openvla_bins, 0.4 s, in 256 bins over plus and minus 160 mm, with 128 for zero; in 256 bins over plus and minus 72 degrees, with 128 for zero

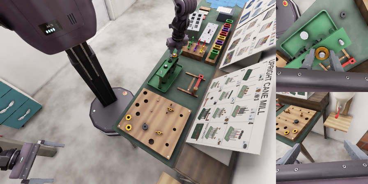R -320 274 517, 87 29 41, -5 86 -50, 110. L 230 -235 831, 9 50 86, 97 -24 4, 35. Base. Camera 766, -9 -51 -86

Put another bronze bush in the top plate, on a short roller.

128 128 128 128 128 128 255 128 128 129 128 128 128 113 128 128 128
